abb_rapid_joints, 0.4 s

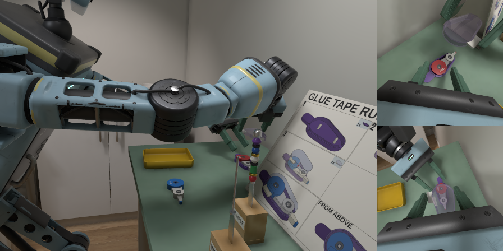R joints 115 5 -59 42 -88 85 -57, 677 0 130, -2 59 -81, 100 2 0, 65. L joints 87 25 -49 89 -118 61 -8, 660 55 52, 45 -61 -65, -80 -60 0, 53. Torso joints 330. Camera 362 -817 367, 14 95 -27, 99 -13 5
T_ROB_R: MoveAbsJ [115.0,5.1,-58.7,42.1,-87.6,85.3,-57.1], vmax, fine, tool0;
T_ROB_R: g_MoveTo 64.8;
T_ROB_L: MoveAbsJ [87.0,25.4,-49.0,88.7,-117.6,60.8,-8.1], vmax, fine, tool0;
T_ROB_L: g_MoveTo 53.2;
Set_torso [330.5];

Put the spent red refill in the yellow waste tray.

T_ROB_R: g_MoveTo 55.1;
T_ROB_L: MoveAbsJ [86.7,22.6,-50.2,84.7,-119.2,58.6,-9.0], vmax, fine, tool0;
